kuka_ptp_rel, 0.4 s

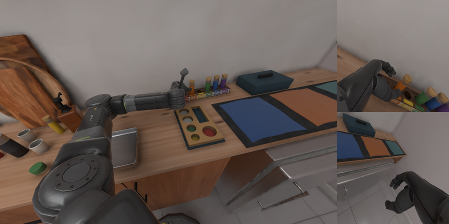R joints 133 68 -90 109 -93 90 -135, 470 -330 221, 0 0 -100, 100 -9 0, 42, tips 15 18 124, 23 75 126, 7 75 125, -10 40 66, -22 39 60. L joints 77 67 -72 117 11 -85 159, 591 396 97, 91 -6 -42, -8 -100 -3, 43, tips 15 -18 124, 23 -75 125, 7 -76 125, -10 -40 66, -21 -39 60. Torso joints 205. Base. Head 43 36. Camera 123 60 416, 51 56 -65, 68 -73 -9

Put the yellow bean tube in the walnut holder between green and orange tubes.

L: PTP_REL {A1 1.97, A2 5.31, A3 1.38, A4 4.68, A5 5.70, A6 2.18, A7 -8.21}
L: GRIP(42.6)
